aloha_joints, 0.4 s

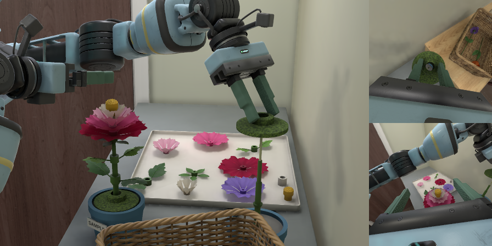R joints 94 35 -30 138 -109 65 21, 418 -35 352, 43 88 -21, 90 -42 10, 110. L joints 132 -7 -61 27 -102 73 -11, 740 -44 303, 46 -45 -77, -70 -71 0, 37. Torso joints 363. Camera 742 -951 619, -14 93 -35, 99 15 0
[2.300, -0.125, -1.069, 0.473, -1.780, 1.276, -0.194, 0.34, 1.634, 0.609, -0.522, 2.409, -1.904, 1.143, 0.365, 1.00, 0.363]

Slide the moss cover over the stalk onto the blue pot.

[2.206, -0.053, -1.101, 0.646, -1.809, 1.237, -0.113, 0.31, 1.634, 0.609, -0.521, 2.410, -1.904, 1.143, 0.365, 1.00, 0.363]
